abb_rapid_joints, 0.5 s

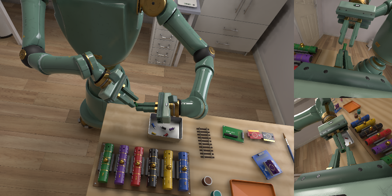R joints 62 -6 -61 89 -145 74 -21, 439 232 161, 12 79 -60, 97 -21 -8, 20. L joints 29 58 -23 92 -73 92 -112, 441 258 130, 1 -96 -27, -100 -1 -1, 4. Torso joints 340. Camera 824 267 762, -56 2 -83, -13 98 11
T_ROB_R: MoveAbsJ [62.1,-5.5,-60.8,88.7,-145.2,73.7,-20.6], vmax, fine, tool0;
T_ROB_R: g_MoveTo 20.1;
T_ROB_L: MoveAbsJ [28.6,58.2,-23.4,91.6,-72.9,91.8,-111.8], vmax, fine, tool0;
T_ROB_L: g_MoveTo 3.9;
Set_torso [340.4];

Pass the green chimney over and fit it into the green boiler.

T_ROB_R: MoveAbsJ [62.0,-6.0,-61.0,87.8,-145.3,73.3,-20.7], vmax, fine, tool0;
T_ROB_R: g_MoveTo 0.1;
T_ROB_L: MoveAbsJ [28.7,58.2,-23.4,91.4,-73.0,92.0,-111.9], vmax, fine, tool0;
T_ROB_L: g_MoveTo 0.0;
